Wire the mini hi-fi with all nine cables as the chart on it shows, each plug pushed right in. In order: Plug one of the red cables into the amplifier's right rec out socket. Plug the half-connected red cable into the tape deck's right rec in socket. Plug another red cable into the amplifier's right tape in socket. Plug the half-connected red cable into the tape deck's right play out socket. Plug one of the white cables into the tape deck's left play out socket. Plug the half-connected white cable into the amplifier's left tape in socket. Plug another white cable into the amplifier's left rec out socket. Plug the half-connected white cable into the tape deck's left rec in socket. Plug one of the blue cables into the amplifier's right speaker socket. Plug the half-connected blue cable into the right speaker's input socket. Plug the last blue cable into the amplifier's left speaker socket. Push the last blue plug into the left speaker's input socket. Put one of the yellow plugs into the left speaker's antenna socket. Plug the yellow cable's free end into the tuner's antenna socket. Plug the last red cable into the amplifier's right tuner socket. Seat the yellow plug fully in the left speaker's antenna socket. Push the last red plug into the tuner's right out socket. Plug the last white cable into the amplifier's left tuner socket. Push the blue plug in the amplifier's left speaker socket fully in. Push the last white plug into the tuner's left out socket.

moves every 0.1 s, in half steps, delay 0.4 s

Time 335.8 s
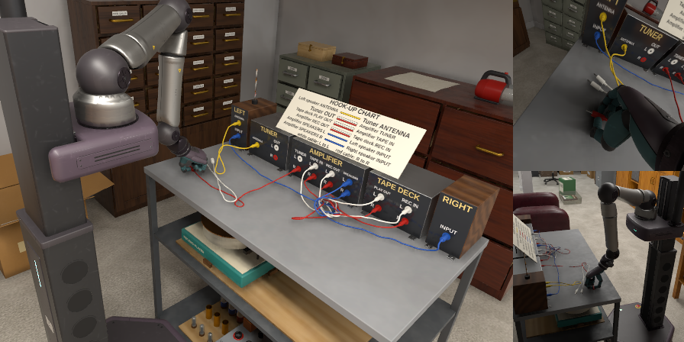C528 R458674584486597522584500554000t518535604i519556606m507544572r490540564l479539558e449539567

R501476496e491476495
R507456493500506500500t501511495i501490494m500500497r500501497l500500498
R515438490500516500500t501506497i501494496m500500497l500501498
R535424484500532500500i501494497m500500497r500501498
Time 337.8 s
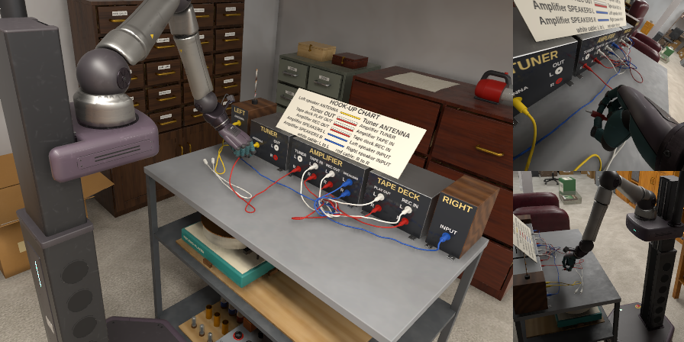C528 R503656583514596523586500449000t518536605i520556607m507545563r490543555l478542551e450525561

R533522521t502513493i502487492
R517512511t501509496i501491495r499500500
Rt501505498i500494497
R503500500503500500500
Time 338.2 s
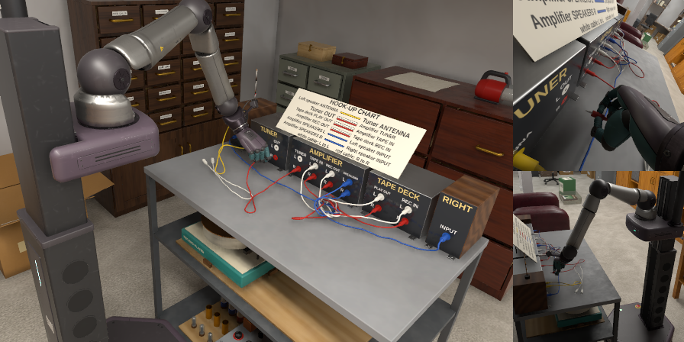C528 R520664590518597518570500429000t518536605i519556607m507545563r490543555l478542551e464538560

hold
hold
hold
R509498505499504501500
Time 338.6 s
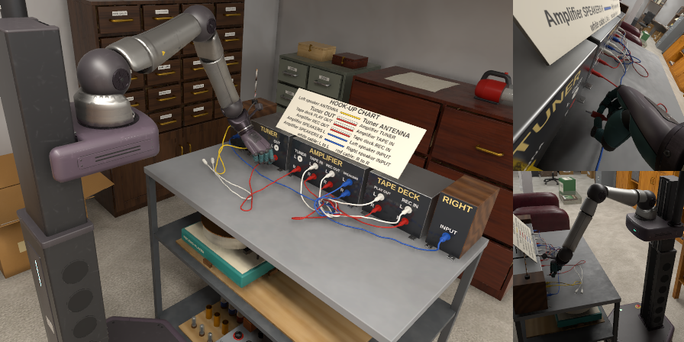C528 R523666593519597517569500428000t518535606i519556607m507545563r490543556l478542551e467544560

R516498512497508503500
R523500519496510504500
R524500521496510504500
R523498519
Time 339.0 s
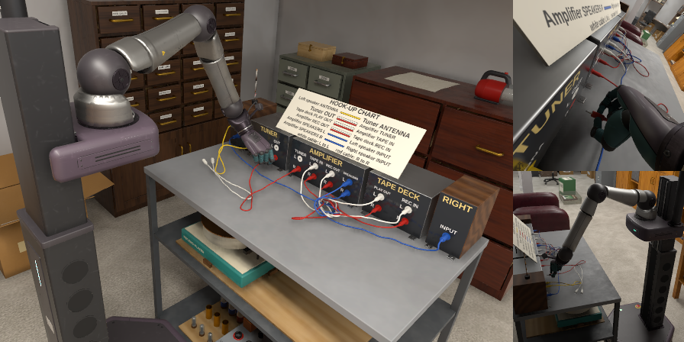C528 R523666593519597518569500428001t518535606i519556607m507545563r490543556l478542551e467543560

R519498515
R517498514
R516498512
hold
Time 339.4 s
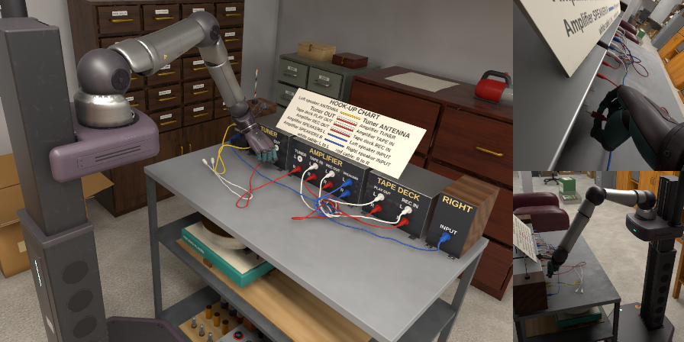C528 R526666595518597515566500425001t518535606i519556607m507545563r490543556l478542551e469547559

hold
Rt502507497
Rt502509496i502492495
Rt502510495i502490494
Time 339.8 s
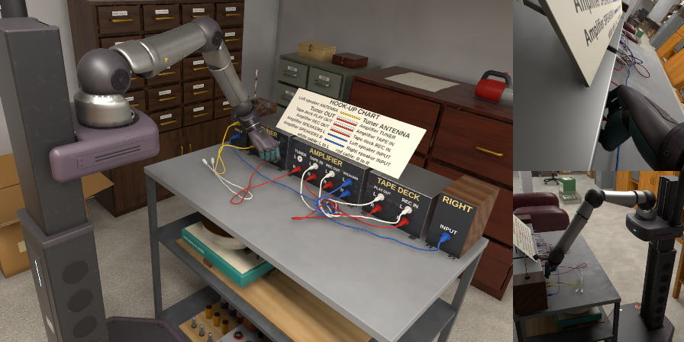C528 R529667598517598514565500424001t518535606i519556607m507545563r490543556l478542551e471551559

Rt502512494i502489493
R503498503t503516491i503485490
R506496506t503519488i503482487
R507494513t503520488i501481486
